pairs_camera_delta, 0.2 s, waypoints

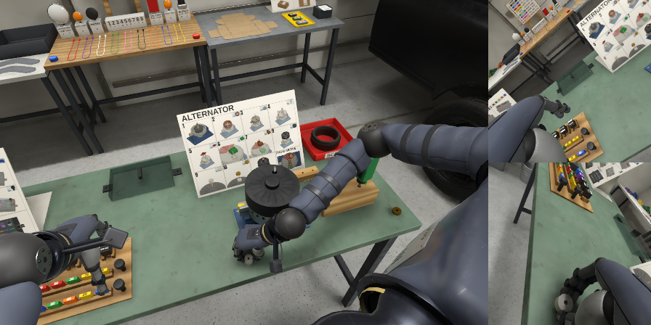R 15 279 823, 4 70 71, -97 -14 19, 16, tips 15 31 124, 24 64 126, 6 61 125, -10 40 60, -21 39 55. L -261 176 520, 5 70 71, 28 68 -68, 96, tips 15 12 123, 24 -106 124, 6 -106 125, -10 -40 66, -22 -39 59. Base. Camera 804, -4 -70 -71

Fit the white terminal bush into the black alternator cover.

R: position x=+0 y=-3 z=-3 grip=-15 thumb thumb_x=+2 thumb_y=+21 thumb_z=-7 index index_x=-2 index_y=-13 index_z=-4 middle middle_x=+0 middle_y=-9 middle_z=-4 ring ring_x=+0 ring_y=+1 ring_z=-3 little little_x=+0 little_y=+0 little_z=-1 | L: position x=+0 y=+0 z=+0 thumb thumb_x=+0 thumb_y=-1 thumb_z=+0 index index_x=+0 index_y=+0 index_z=+0 middle middle_x=+0 middle_y=-1 middle_z=+0 ring ring_x=+0 ring_y=+0 ring_z=-1 little little_x=+1 little_y=+1 little_z=-1 | base forward=+0 left=+0 turn_left=+0.0
